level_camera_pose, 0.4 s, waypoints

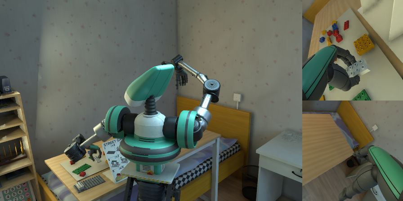R 183 384 1691, 0 100 0, 36 0 93, 96, tips 15 -12 123, 21 106 124, 4 106 125, -13 107 122, -28 104 102. L -457 906 1639, 2 100 1, -74 2 -67, 26, tips 14 -27 124, 24 -68 125, 7 -68 125, -10 -42 56, -22 -42 51. Base. Camera 971, -1 27 96, 100 4 0
R546596673500600500536500593096t500500500i500500500m500500500r500500500l500500500 L386727660502600501426502433026t500500500i500500500m500500500r500500500l500500500 B500500500

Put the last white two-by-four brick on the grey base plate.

L394727623502600500422501437011t503474491i498513496m499513495l501501501
